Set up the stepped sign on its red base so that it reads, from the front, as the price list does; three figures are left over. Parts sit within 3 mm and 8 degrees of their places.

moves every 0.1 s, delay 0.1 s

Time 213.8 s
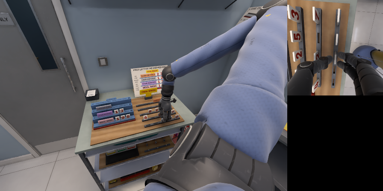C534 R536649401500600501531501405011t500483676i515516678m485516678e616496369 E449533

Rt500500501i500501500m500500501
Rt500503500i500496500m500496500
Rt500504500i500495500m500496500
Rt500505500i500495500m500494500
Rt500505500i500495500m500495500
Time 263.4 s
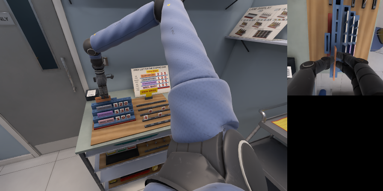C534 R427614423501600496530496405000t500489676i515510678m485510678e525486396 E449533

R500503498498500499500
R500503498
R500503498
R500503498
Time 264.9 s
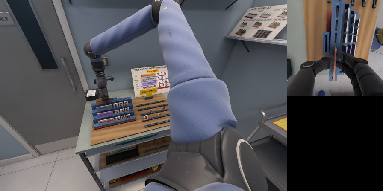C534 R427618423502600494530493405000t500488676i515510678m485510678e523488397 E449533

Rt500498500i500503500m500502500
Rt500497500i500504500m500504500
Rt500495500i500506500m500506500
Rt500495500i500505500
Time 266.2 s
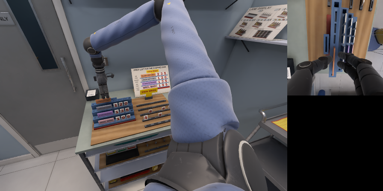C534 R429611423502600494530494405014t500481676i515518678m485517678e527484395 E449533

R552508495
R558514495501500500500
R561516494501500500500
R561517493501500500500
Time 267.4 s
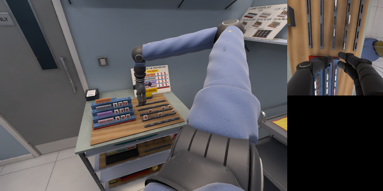C534 R495626418499600499530499405014t500481676i515518678m485518678e596512392 E449533

R515503498
R516503498e514521498
R516503497501500499500e518530498
R516503497e517532498
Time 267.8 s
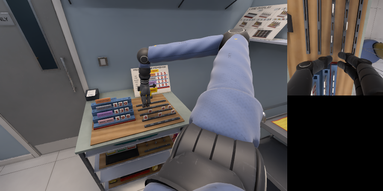C534 R502628418500600499530499405014t500481676i515518678m485518678e604521390 E449533

R515503497e514520496
R515503498e512504493
R516503497e512493490
R516503497e512485488
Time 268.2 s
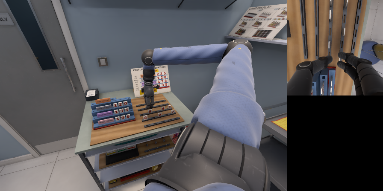C534 R509630417500600500530500405014t500481676i515518678m485518678e611529388 E449533

R517503497501500500500e508479487
R517503497e508473485
R517503498e506470485
R517502498e506476486
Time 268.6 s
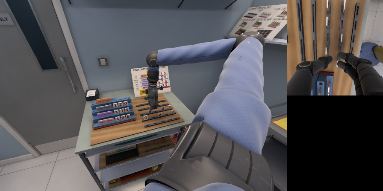C534 R516632416500600501530501405014t500481676i515518678m485518678e615520382 E449533

R521506497
R532515496501500500500
R534521496
R521520497
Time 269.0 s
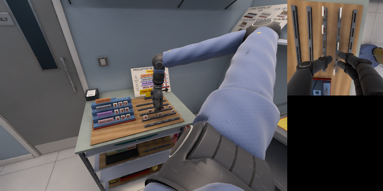C534 R526637416500600501530501405014t500481676i515518678m485518678e618510375 E449533

R507515498
R501507499
R500502499
hold
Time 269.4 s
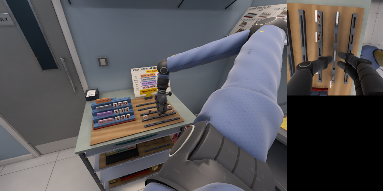C534 R531644415500600501530501405014t500481676i515518678m485518678e620510374 E449533

hold
hold
hold
hold
R500502499501501500500
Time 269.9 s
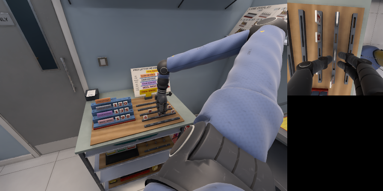C534 R531644416500600502530501405014t500481676i515518678m485518678e620510374 E449533

R501506500
R502509500
R501509499t500502501i500498500m500498500
R500507498t500502499i500497499m500497499
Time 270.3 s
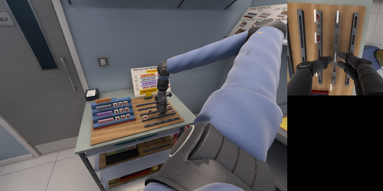C534 R532647416500600502529502404014t500481676i515518678m485518678e620511375 E449533

R500503498t500502500i500498500m500498500
R500500499
hold
Rt500503500i500496500m500496500
Rt500504500i500494500m500495500
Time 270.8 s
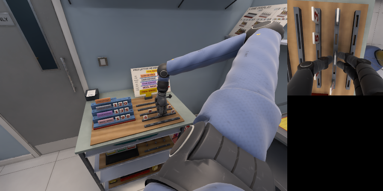C534 R532649416500600502529502404010t500483676i515516678m485516678e619513375 E449533

Rt500504500m500495500
Rt500504500i500494500m500495500
Rt500501500i500499500m500499500
Rt500504498i500496498m500497498
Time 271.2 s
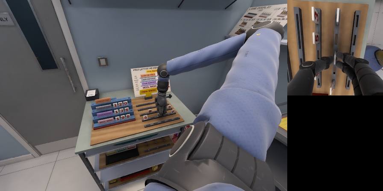C534 R532649416500600502529502404003t500486677i515511679m485511678e619513375 E449533

Rt500509496i500493496m500494497
Rt500512495i500491496m500491496
Rt500511495
Ri500491496
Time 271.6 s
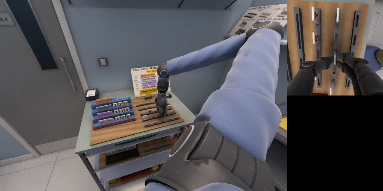C534 R532649416500600502529502404001t500487676i515510678m485511678e619513375 E449533

hold
hold
R500496499
R500493498
R500490498
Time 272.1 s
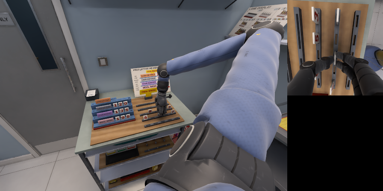C534 R532649416500600502529502404000t500488676i515510678m485511678e619513375 E449533

R499488498
R499486499
R500484499
R501483499
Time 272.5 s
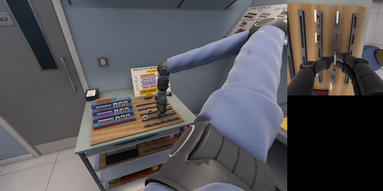C534 R532645416500600502529502404000t500488676i515510678m485511678e620510374 E449533

R500481499
R496472499
R489465500
R474466502
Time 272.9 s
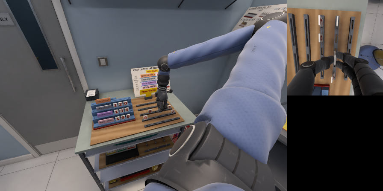C534 R531636416500600503529502404000t500488676i515510678m485511678e620505371 E449533

R462474504
R464484504499500500500
R471491503
R475493501e488521519
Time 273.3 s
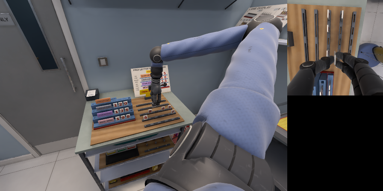C534 R518625418500600502529502404000t500488676i515510678m485511678e615509378 E449533

R476492501e487518518
R476493501e483502514
R476492501e476478508
R475492502e472464503
